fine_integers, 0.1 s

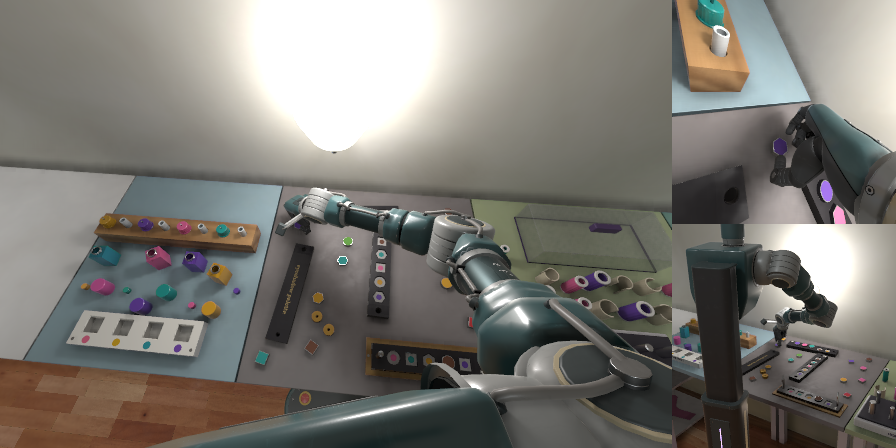R 587 25 17, 0 0 -100, 88 48 0, 22, tips 16 21 106, 17 72 108, 7 43 75, -10 40 66, -22 39 60. Base. Camera 122 -14 752, 52 -9 -85, -17 -99 0
58676,2524,1737,-15946,-27036,18,2195,1641,2096,10635,1664,7242,10778,657,4340,7451,-990,4033,6586,-2153,3897,5962,0,0,0

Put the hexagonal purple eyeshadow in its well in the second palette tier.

58792,2544,483,-16056,-26954,12,1947,1641,2396,10635,1664,6942,10778,659,4343,7374,-993,4040,6594,-2170,3897,5925,-1,3,0
